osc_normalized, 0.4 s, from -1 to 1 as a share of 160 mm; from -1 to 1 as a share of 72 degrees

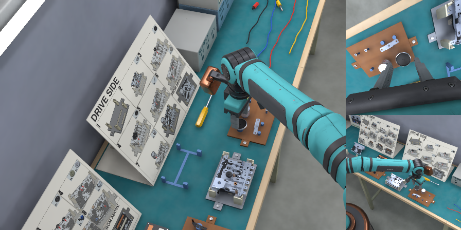R 681 -311 847, 0 0 -100, -14 99 0, 52. Camera 178 419 2014, 45 -42 -79, -77 -63 -10

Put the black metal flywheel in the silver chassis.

[-0.004, -0.001, -0.063, 0.001, 0.001, -0.007, 0.05]
